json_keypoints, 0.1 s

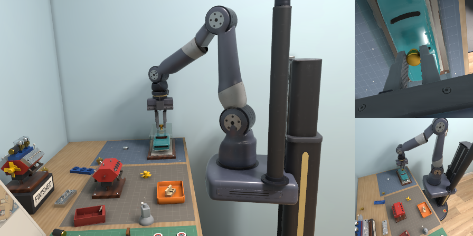R 385 -111 113, 0 -1 -100, -98 -21 0, 19. Base. Camera 82 1093 426, 18 -96 -22, -98 -18 -3
{"arm": {"points": [384.9, -110.4, 232.8, 404.3, -107.2, 112.8, 366.1, -115.5, 112.8]}, "base": [0.0, 0.0, 0.000]}

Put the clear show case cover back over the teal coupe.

{"arm": {"points": [385.2, -110.2, 226.1, 401.6, -107.6, 106.1, 369.4, -114.6, 106.1]}}
